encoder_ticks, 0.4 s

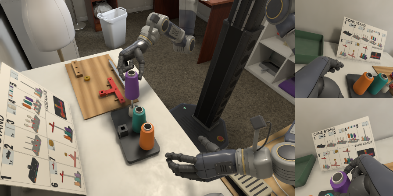R joints -46 21 29 108 -8 -63 63, 555 -2 219, 42 69 -59, 85 -52 0, 26, tips 15 18 124, 15 73 125, 7 45 62, -10 43 56, -22 42 51. L joints 65 65 -80 58 126 -62 -14, 573 298 170, -9 -82 -57, -99 11 0, 96, tips 15 12 123, 21 -106 124, 4 -106 125, -13 -107 122, -28 -104 102. Torso joints 608. Base. Camera 843 442 663, -44 -53 -72, -79 61 3
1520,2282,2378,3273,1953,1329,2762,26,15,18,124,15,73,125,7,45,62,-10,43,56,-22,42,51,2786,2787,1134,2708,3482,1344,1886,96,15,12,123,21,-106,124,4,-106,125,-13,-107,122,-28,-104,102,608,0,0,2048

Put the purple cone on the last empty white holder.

1522,2254,2382,3250,1975,1370,2765,11,17,39,120,18,53,120,7,45,62,-10,43,56,-21,42,50,2786,2787,1134,2708,3482,1344,1886,96,15,12,123,21,-106,124,4,-106,125,-13,-107,122,-28,-104,102,608,0,0,2048
